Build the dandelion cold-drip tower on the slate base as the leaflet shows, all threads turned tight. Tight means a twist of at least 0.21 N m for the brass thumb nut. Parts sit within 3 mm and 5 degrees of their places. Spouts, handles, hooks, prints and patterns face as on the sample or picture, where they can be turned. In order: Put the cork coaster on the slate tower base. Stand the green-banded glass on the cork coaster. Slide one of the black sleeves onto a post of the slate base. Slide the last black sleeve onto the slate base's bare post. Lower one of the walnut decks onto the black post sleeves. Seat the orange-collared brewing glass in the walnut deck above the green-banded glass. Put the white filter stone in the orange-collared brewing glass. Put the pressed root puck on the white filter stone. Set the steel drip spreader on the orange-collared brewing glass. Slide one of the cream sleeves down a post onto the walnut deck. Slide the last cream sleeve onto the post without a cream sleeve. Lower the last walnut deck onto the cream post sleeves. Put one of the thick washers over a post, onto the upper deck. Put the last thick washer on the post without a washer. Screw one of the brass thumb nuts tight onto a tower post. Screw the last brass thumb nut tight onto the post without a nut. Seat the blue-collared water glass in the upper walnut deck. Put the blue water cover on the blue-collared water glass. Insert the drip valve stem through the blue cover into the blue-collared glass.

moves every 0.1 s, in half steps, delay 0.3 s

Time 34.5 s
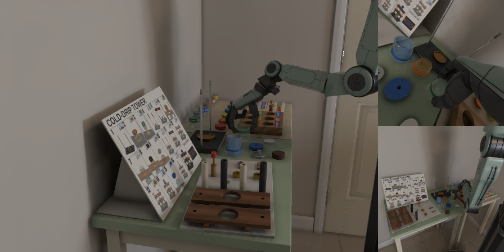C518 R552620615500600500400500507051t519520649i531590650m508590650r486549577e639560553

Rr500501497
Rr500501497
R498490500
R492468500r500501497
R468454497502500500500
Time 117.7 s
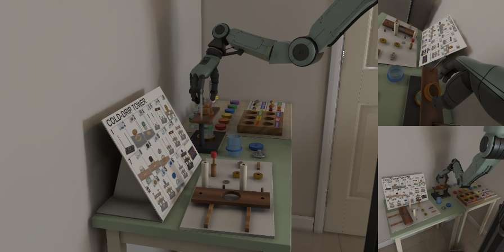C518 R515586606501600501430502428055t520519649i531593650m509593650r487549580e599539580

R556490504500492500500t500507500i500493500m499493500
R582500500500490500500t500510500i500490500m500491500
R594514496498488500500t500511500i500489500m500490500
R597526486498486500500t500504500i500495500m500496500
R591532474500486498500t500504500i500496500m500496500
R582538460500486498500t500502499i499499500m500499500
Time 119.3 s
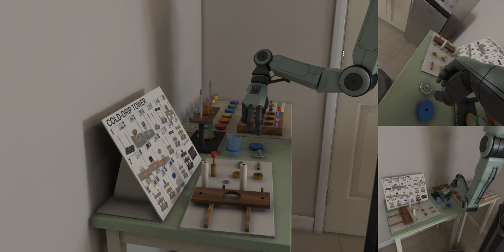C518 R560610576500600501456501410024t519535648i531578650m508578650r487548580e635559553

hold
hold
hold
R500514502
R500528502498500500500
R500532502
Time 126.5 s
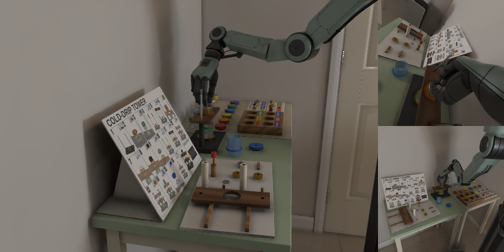C518 R515588607497600500443498418028t520533649i531581650m508580650r487549574e597536583

R500496500r500500501
R502478498
R504458496
R517442479500502500500
R530434461
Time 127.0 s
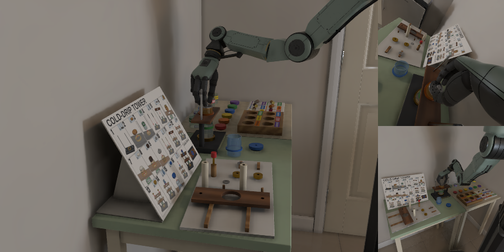C518 R515588607497600500443498418032t520531649i531582650m509582650r487548579e597536583

R544446442500504500500
R551464428500504498500
R552482418
R552490412498504498500
R548498408
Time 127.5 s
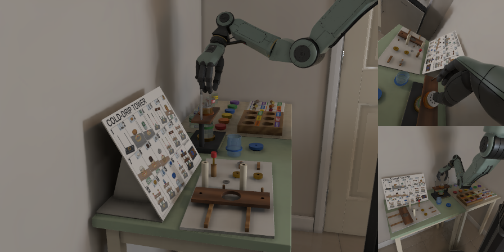C518 R521573600496600500442498419032t520531649i531582650m509582650r487548580e602541578

R544504406498504498500
R538510404498504498500
R534514402498504498500
R528516403498504498500
R524520403
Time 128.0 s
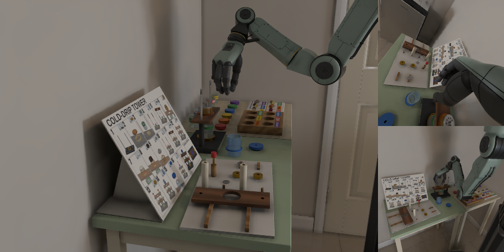C518 R534571576497600501439499421032t520531649i531582650m509582650r487548580e615553562

R518522403500504500500
R512524401498504500500
R506528402498504500500
R500532404498504500500
R494534406498504500500
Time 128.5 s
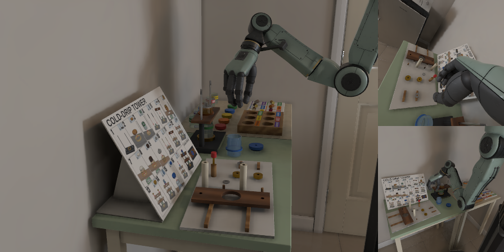C518 R542576549498600501436500423032t520531649i531582650m509582650r487548580e629559549

R492536406
R488540406498504500500
R484546411
R480554417498504502500
R479558427498504502500
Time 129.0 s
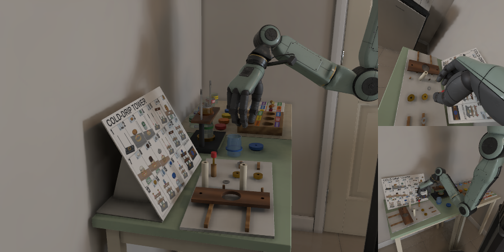C518 R541584522499600501433500426032t520531649i531582650m509582650r487548580e637560542

R486554449
R491546472
R496528490
R498510498500502500500
hold
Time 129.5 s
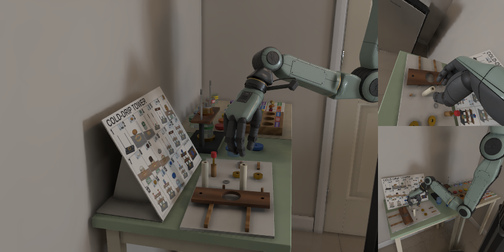C518 R537599501500600501431500428032t520531649i531582650m509582650r487548580e637560539

hold
hold
hold
R500518500
R500538500498498500500
R500544500
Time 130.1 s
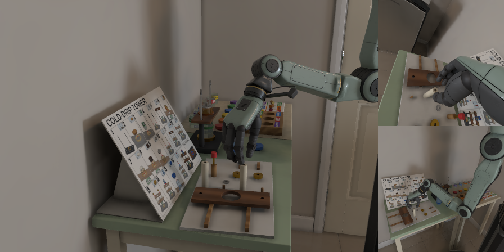C518 R537602500500600500430500429032t520531649i531582650m509582650r487548580e638560539

R500538500
R502522500
hold
hold
hold
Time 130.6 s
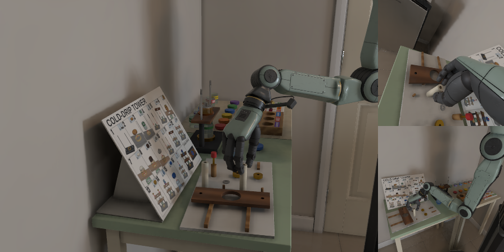C518 R537611500500600500431500428032t520531649i531582650m509582650r487548580e639561539

Rt500502500i500498500m500498500
Rt500506500i500495500m500495500
Rt500509500i500492500m500491500
Rt500505500i500493500m500495500
Rt500505500i500495500m500495500
Rt500500499i500499500m500499500
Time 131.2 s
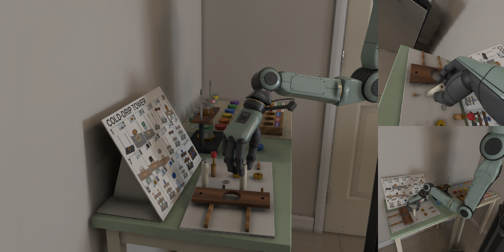C518 R537612500500600500431500428028t520533649i531580650m508580650r487548580e639561539

Rt500505498i500498499m500497499r500500499
Rt500510497i499495498m499495498r500500497
Rt501515496i499493498m499492497r500500496
hold
Rr500500496
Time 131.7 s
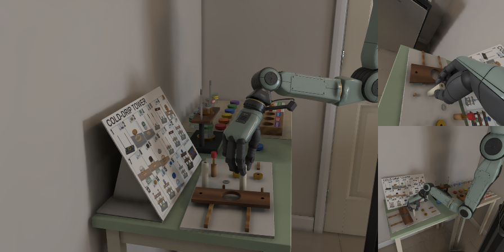C518 R537612500500600500431500428014t520539648i531573650m508573650r487548580e639561539

Ri499494498
Rr500500497
Rr500501497
hold
R500498500r500501497
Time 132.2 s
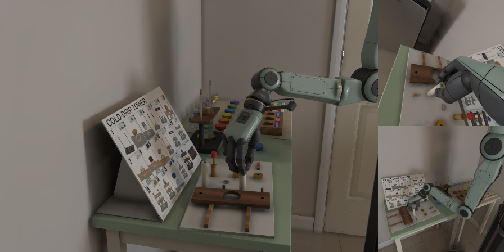C518 R537612500500600500431500428009t520543648i531571649m508571649r487548574e639561539

R500488500
R500474502r500501498
R498454504500502500500
R498438508500504500500r500502498
R497426528500506500500
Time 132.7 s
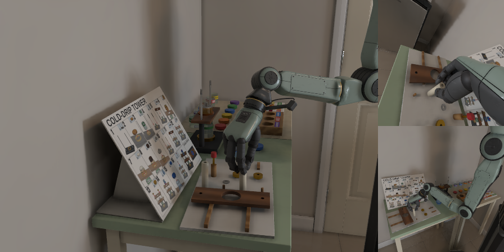C518 R537611500500600500431499428009t520543648i531571649m508571649r487549570e639561539

R494422550500508500500
R491426566500510498500
R489436577500510498500
R488444585502510498500
R488448589502510500500
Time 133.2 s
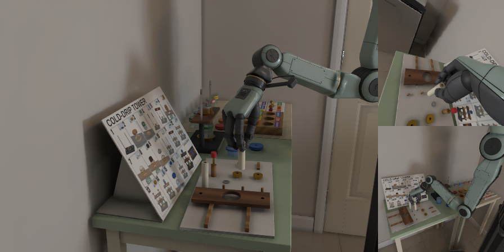C518 R536593506499600499427499431009t520543648i531571649m508571649r487552567e637560540

R488454593500512500500
R486458595502512498500
R486460595502510498500
R486462595502510498500
R488466597502512498500
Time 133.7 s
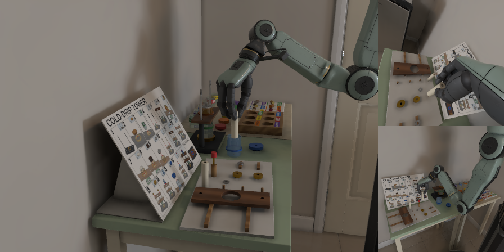C518 R533578529499600499421498439009t520543648i531571649m508571649r487552567e631559543

R488466597500512500500t499511496
R488468597500510500500
R486468597502510500500
R486470597502512500500
R486472597502512500500
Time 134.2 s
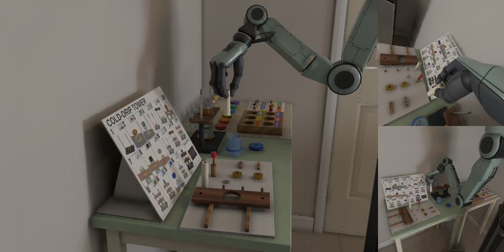C518 R529567555499600499415499448009t520543648i531571649m508571649r487552567e621557551

R486474597502510500500
R488474597502510498500
R488474599502512498500
R486476599500512500500
R486478599500510502500
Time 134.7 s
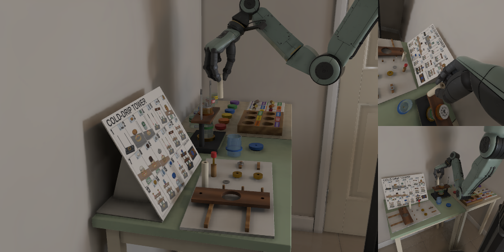C518 R526559582499600499410499457009t519543647i531571649m508571649r487552567e612551564

R488480599502510502500
R488482597502512500500
R488484591502512500500
R489490573502508500500
R492496552502506500500
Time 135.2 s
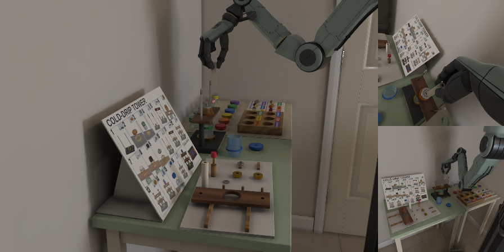C518 R522553610499600499406499466009t519543647i531571649m508571649r487552567e605542579

R497500526
R500500506
hold
hold
hold
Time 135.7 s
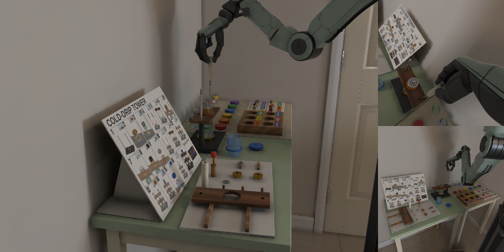C518 R520551628500600499404500473009t519543647i531571649m508571649r487552567e601535588

hold
R502502500500500504500
R506506498499500512500
R506508498497500512500
R504508500
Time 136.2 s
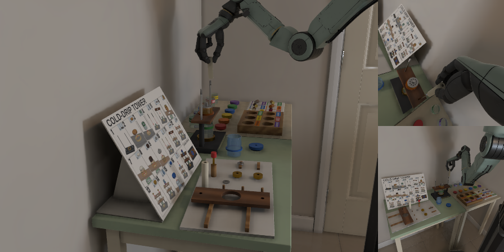C518 R520551627500600500404500473009t519543647i531571649m508571649r487552567e602536588

R502510502
R500512500
R500510500
R500508498
R500508500
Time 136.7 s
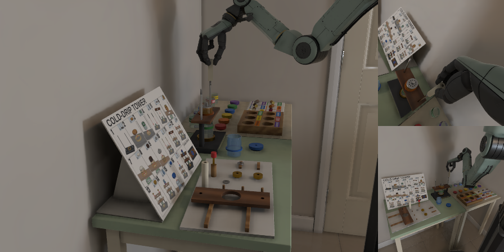C518 R521554627493600498404493473009t519543647i531571649m508571649r487552567e605539587

R500510500
R500508500
hold
hold
hold
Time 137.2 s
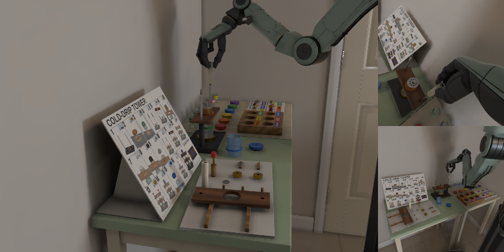C518 R520556627494600498404493473009t519543647i531571649m508571649r487552567e606539586

R502504498
R502510498
R500512500
R500512500
R500508500
hold
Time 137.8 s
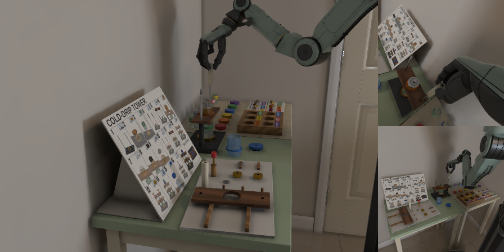C518 R521558627494600498404493473009t519543647i531571649m508571649r487552567e606540586

hold
R500520500
R500544500t501511497m500493497
R500562500
R500566500500500502500
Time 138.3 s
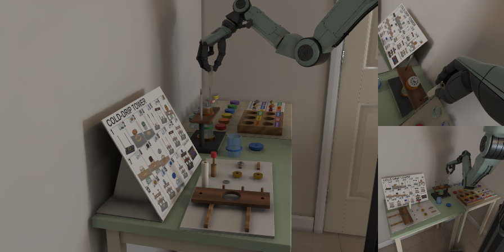C518 R520560627493600499404493473009t519543647i531571649m508571649r487552567e607540585

R500568500
R500562500
R502544500
R500524500
R500508500
